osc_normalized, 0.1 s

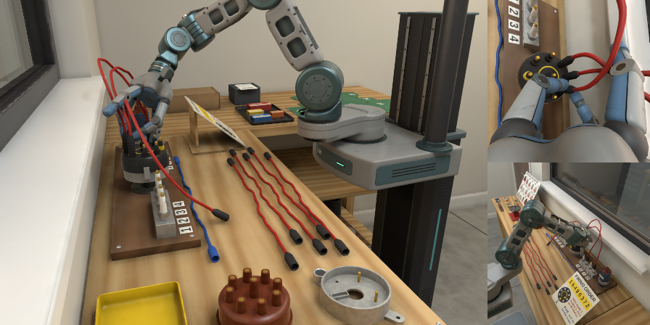R 685 6 1004, 53 48 -69, 71 -70 6, 8, tips 0 -13 155, 99 0 155, 0 14 156, -98 0 156. Base. Camera 755 963 1283, -32 -88 -36, -94 34 -2

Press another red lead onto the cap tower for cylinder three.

[0.000, -0.001, -0.007, 0.000, 0.000, 0.000, 1.00, 0.000, 0.000, 0.000, 0.000, 0.000, 0.000, 0.000, 0.000, 0.000, 0.000, 0.000, 0.000, 0.000, 0.000, 0.000]
